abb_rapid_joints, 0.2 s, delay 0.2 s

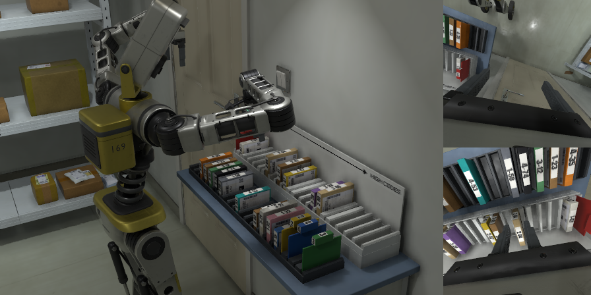R joints 104 38 -92 111 94 -90 80, 425 -123 220, 15 -2 -99, 12 99 0, 29. L joints 144 62 -113 92 116 -114 31, 380 360 396, 0 0 -100, 0 100 0, 110. Torso joints 482. Base. Camera -590 -1447 941, 50 76 -41, 83 -56 -3
T_ROB_R: MoveAbsJ [103.7,37.8,-92.4,110.6,93.9,-90.2,79.6], vmax, fine, tool0;
T_ROB_R: g_MoveTo 28.9;
T_ROB_L: MoveAbsJ [144.4,61.9,-113.5,91.9,115.9,-114.3,30.5], vmax, fine, tool0;
T_ROB_L: g_MoveTo 110.0;
Set_torso [481.5];
Set_base [0.0,0.0,0.0];

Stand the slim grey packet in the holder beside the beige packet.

T_ROB_R: MoveAbsJ [98.8,38.1,-95.0,126.9,87.6,-86.8,95.8], vmax, fine, tool0;
T_ROB_L: MoveAbsJ [144.3,61.8,-113.5,91.9,115.9,-114.3,30.5], vmax, fine, tool0;
Set_base [-0.1,0.1,0.0];
